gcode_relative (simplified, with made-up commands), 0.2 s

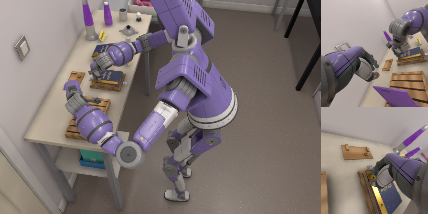R 519 -124 910, 1 0 -100, 69 -72 0, 13, tips 15 32 124, 23 61 125, 6 59 124, -10 43 56. L 518 128 1056, 24 -39 -89, -47 75 -46, 13, tips 15 -33 124, 24 -61 125, 7 -61 125, -10 -40 66. Base. Camera 27 939 2012, 8 -64 -77, -99 -15 2

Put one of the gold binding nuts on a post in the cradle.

T1 G91 G1 X0.0 Y0.0 Z0.0 A0.0 B0.0 C0.5 S14.0
T1 M100 (thumb) -1.4 -8.7 2.1
T1 M100 (index) 0.6 5.8 1.6
T1 M100 (middle) 0.0 4.2 1.6
